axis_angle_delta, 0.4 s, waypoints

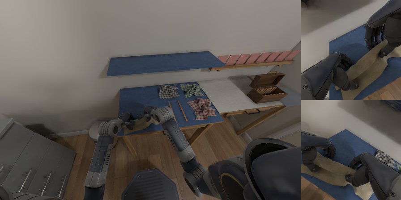R 462 -38 856, 1 21 -98, 99 11 3, 18, tips 15 30 124, 21 63 125, 4 62 125, -13 58 122, -28 59 109. L 461 66 819, 5 -29 -96, -100 7 -7, 62, tips 15 -8 125, 21 -85 125, 4 -85 125, -13 -85 122, -28 -87 109. Base. Head -9 49. Camera 110 -11 1442, 65 -10 -75, -15 -99 0

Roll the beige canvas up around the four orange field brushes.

right position: 0.0 0.0 0.0; gripper: 0.3; thumb: 0.0 0.3 -0.1; index: 0.0 -0.2 -0.1; middle: 0.0 0.0 0.0; ring: 0.0 0.0 0.0; little: 0.0 0.0 0.0
left position: 0.0 0.0 -0.2; gripper: 3.8; thumb: 0.0 -1.2 -0.1; index: 0.0 1.4 0.0; middle: 0.0 1.3 0.0; ring: 0.0 1.3 0.0; little: 0.0 1.3 0.0
base: 0.0 0.0 0.0
head: -0.1 0.0
